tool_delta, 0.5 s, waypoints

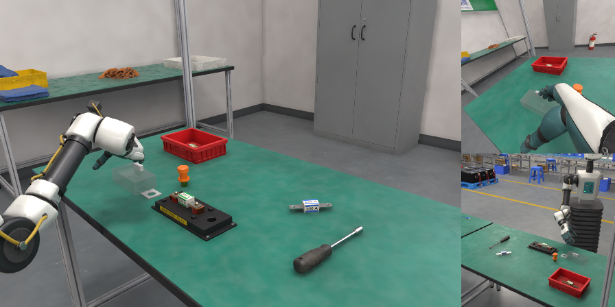R -339 384 1018, -62 67 42, 56 0 83, 96, tips 15 -12 123, 21 106 124, 4 106 126, -13 106 122, -28 104 102. Base. Camera 513, -1 35 94, 100 4 0

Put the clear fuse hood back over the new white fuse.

R500501501500500500499t500500500i500500501m500500500r500500500l500500500 B599588400
